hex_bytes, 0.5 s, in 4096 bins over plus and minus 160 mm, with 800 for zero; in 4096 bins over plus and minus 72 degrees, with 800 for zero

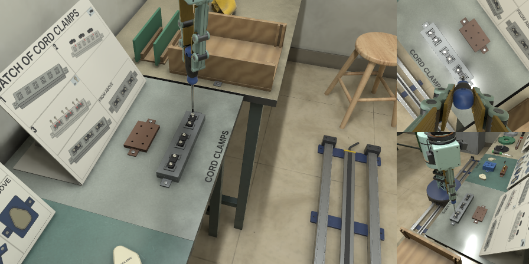R -10 503 744, 0 100 0, -48 0 88, 32. Camera 726, 0 71 70, 100 0 0

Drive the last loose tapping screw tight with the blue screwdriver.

7FC811885805803655FFF
